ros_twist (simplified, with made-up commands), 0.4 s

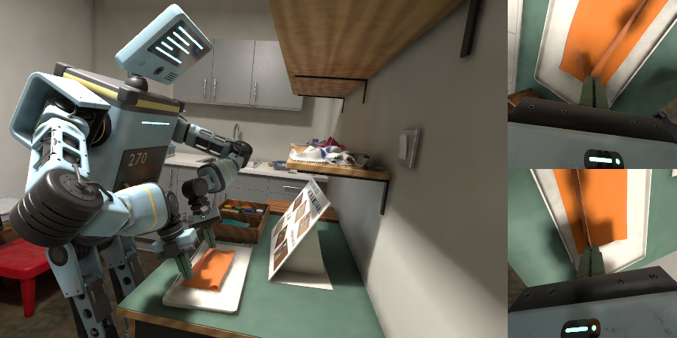R 339 -169 836, 39 6 -92, 92 6 39, 2. L 335 45 835, 38 -4 -92, -88 -31 -35, 2. Base. Camera 613 -847 1259, -17 97 -15, 98 18 9

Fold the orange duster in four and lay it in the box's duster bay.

right_twist: {linear: {x: -0.001, y: 0.002, z: 0.000}, angular: {x: 0.00, y: 0.00, z: 0.00}}
right_gripper: {position: 0.000}
left_twist: {linear: {x: 0.008, y: 0.001, z: -0.003}, angular: {x: 0.00, y: 0.00, z: 0.00}}
left_gripper: {position: 0.006}
cmd_vel: {linear: {x: 0.000, y: 0.000}, angular: {z: 0.000}}
